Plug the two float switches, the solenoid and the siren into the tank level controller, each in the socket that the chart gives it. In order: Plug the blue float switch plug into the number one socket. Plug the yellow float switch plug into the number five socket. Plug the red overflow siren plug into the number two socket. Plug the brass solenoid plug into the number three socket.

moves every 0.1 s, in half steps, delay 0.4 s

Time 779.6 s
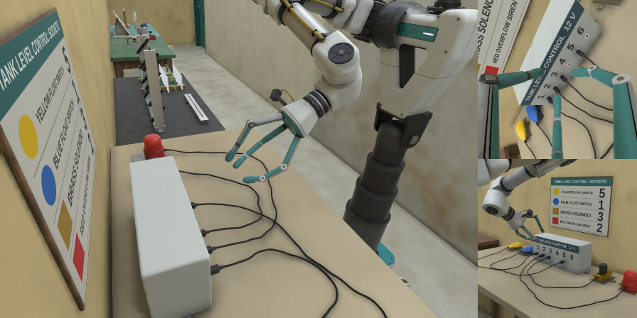C532 R502588382424558470554582521054t500467699i529516699m471516699e520499470

hold
hold
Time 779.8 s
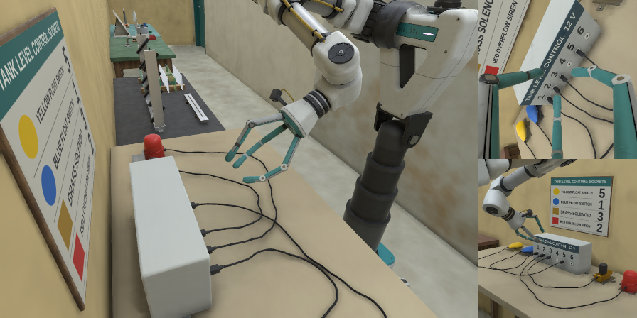C532 R502588382424558470554582521054t500467699i529516699m471516699e520499470

done
